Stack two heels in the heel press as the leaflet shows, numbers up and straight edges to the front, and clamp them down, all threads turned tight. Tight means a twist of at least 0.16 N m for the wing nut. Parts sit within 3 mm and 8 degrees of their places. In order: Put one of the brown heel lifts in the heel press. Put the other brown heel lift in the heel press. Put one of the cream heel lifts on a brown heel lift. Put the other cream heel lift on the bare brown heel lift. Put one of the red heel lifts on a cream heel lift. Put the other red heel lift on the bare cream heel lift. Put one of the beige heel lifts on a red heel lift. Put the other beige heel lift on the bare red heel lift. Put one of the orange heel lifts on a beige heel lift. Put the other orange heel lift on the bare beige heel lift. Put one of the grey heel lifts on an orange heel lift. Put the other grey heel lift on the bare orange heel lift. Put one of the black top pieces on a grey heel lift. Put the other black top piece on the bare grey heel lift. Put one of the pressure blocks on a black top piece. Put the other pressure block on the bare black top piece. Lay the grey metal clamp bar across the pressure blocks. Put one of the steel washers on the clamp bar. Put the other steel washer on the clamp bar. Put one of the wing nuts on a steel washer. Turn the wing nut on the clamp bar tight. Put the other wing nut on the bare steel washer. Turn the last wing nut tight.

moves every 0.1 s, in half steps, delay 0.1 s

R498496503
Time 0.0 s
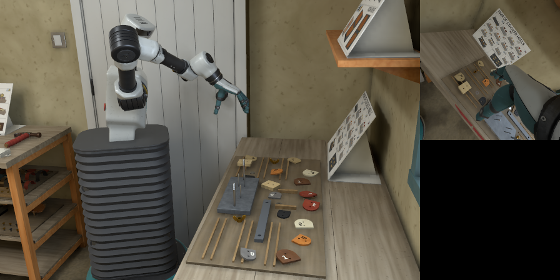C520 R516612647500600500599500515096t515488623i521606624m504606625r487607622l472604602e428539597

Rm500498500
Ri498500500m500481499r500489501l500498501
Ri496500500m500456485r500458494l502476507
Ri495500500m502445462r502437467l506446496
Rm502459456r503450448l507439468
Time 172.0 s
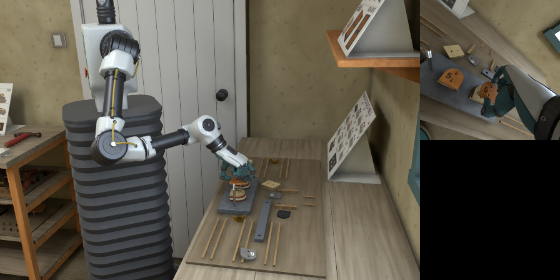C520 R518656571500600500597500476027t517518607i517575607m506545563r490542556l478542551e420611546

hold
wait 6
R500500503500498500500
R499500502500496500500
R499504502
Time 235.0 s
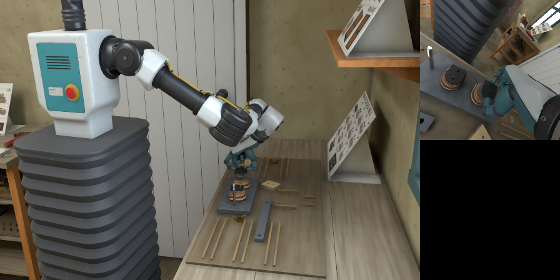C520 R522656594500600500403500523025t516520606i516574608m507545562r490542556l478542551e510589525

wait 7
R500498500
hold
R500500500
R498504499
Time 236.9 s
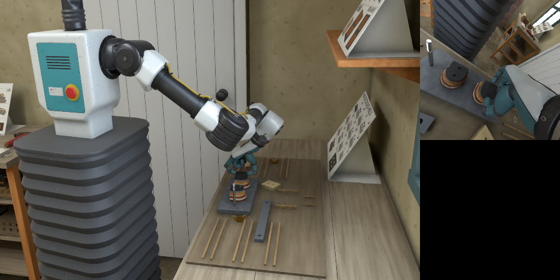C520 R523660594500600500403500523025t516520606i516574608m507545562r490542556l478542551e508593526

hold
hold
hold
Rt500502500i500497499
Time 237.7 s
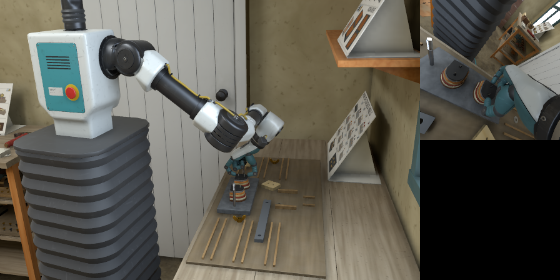C520 R523661594500600500403500523028t515517607i516576608m507545562r490542556l478542551e508594527

Rt500492508m500499506r500498506l501497503
Rr500500505l500499504
Rm500500506r500499503l500499503
R497496500m500500506r500500502l501499506
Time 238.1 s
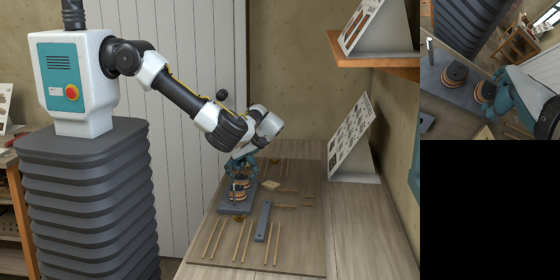C520 R523661594500600500403500523040t515510615i515585616m507544568r490541561l478540554e508594527

R497494500m500499505r500500502
R497488500r500500502
R497482500r500500502
R499472502r500500502
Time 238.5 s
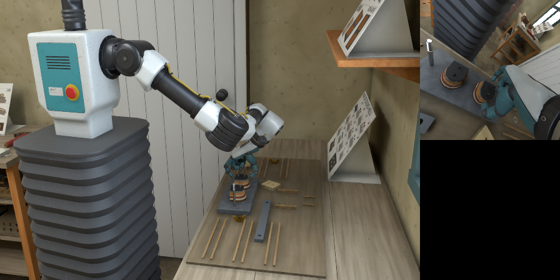C520 R523660594500600500403500523039t515510615i515585616m507543574r490541563l479539559e508593526

R502458501r500500502
R504440501
R509426501
R517428504
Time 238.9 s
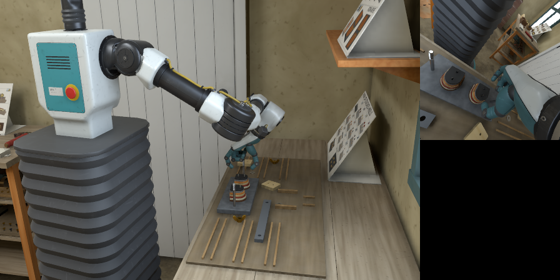C520 R524650594500600500403500523039t515510615i515585616m507543574r490541565l479539559e513585524

R524444504
R530466506
R537490506
R530502506
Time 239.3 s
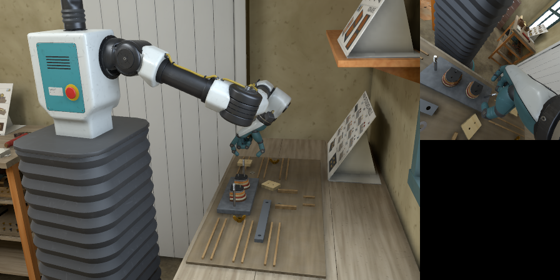C520 R529640595500600500403500523039t515510615i515585616m507543574r490541566l479539559e518575525

hold
hold
hold
hold
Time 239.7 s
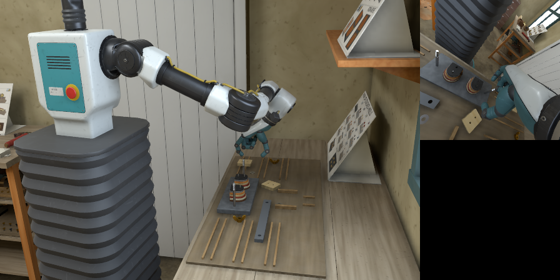C520 R533641596500600500403500523039t515510615i515585616m507543574r490541566l479539559e517580527

hold
Rt500499501i500500502m500500501
Rt501495505i501506506m499501512
Rt502488508i504513509m498510532
Rt500483507i505515507m499539546
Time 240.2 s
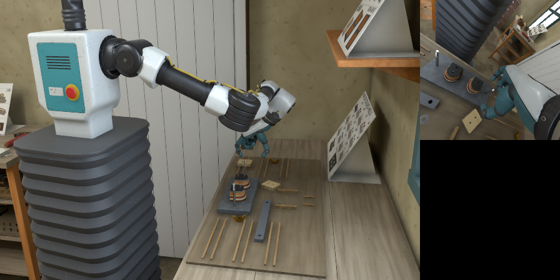C520 R533641596500600500403500523045t516506618i516589621m506543582r490541566l479539559e517580527

Rt499485503i506510503m501559537
Rt501491500i505505500m502544518
Rt500496499i503504499m501525502
Rm500511499
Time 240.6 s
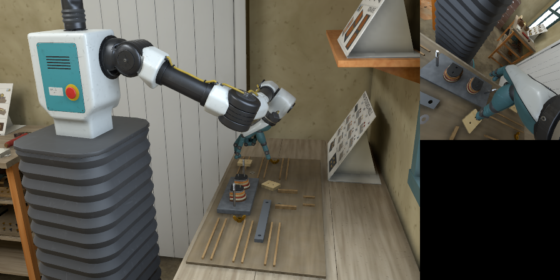C520 R533641596500600500403500523096t516488623i523604625m506599626r490541566l479539559e517580527

hold
R505498503500508500500t499511501i500488501m500488500
R520498509500520500500t499516501i500488501m500488500
R537498514501534498500t500515501i500488500m500488500
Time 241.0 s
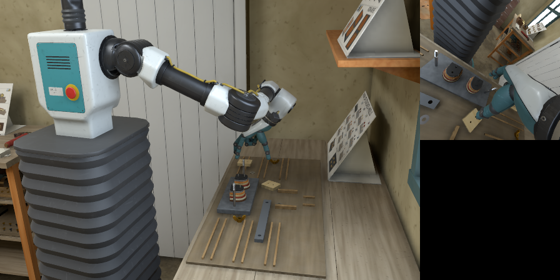C520 R534641596500600500404500527089t515494624i523598626m506598626r490541566l479539559e517580527

R548498519501544498500t500512500i500490500m500490500
R554512521501550498500t500505500i500497500m500496500
R553540522501548498500t500516499i500492500m500490499r500500498l500501498
R542562517501538498500t500504500i500499500m500498500r500500501l500501500
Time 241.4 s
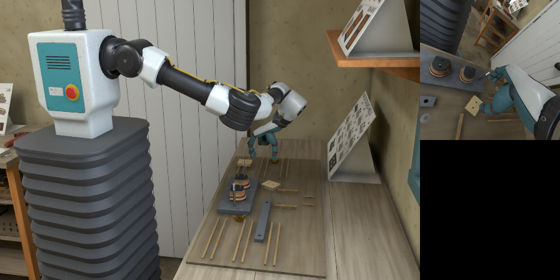C520 R545644600500600500417500556065t515508624i523588626m506587625r490541565l479539559e517579529

R526574511500526500500t501514499i500492500m500492499r500500499l500500499
R513568506500514500500t500494500i500499500m500501500r500500501l500500501
R502554504501506498500r500500501
R499530502l500500501
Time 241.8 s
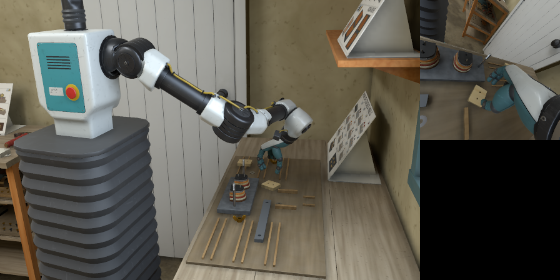C520 R550658602499600500428499569052t515515624i523582626m506582625r490540565l479539559e513590536

R497512500
R498500499498500499500
hold
hold
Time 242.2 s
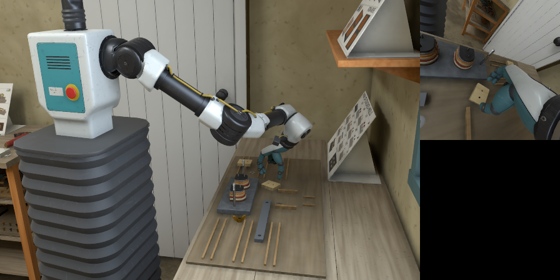C520 R550662602500600500428500570059t515509624i523584626m506584625r490540566l479539560e511593538

hold
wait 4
R497518500
R497538500
R494542501
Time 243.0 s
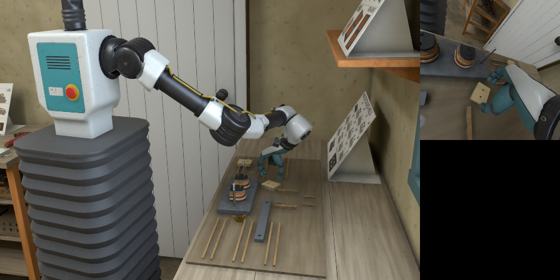C520 R550664602500600500428500570059t515509624i523584626m506584625r490540566l479539560e511594539

R496532499500498500500
R498518499
R498508499500500500500
R498500499
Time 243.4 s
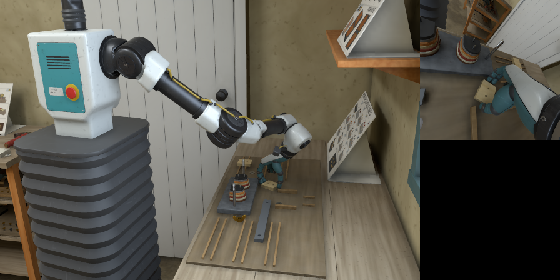C520 R550671602500600500428500569059t515509624i523584626m506584625r490540566l479539560e508598544

hold
Ri501501500
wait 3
Rt500506500i500495500m500495500
hold
Ri500495500m500495500
